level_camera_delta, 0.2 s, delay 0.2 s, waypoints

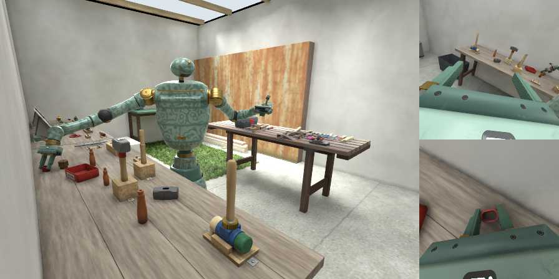R -903 425 1111, -6 82 -56, -99 1 12, 35. L 329 153 1423, -45 7 -89, -89 -6 45, 110. Base. Camera 452, 0 23 97, 100 0 0

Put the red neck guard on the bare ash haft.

R515463499500500500490 L500500500 B500500500
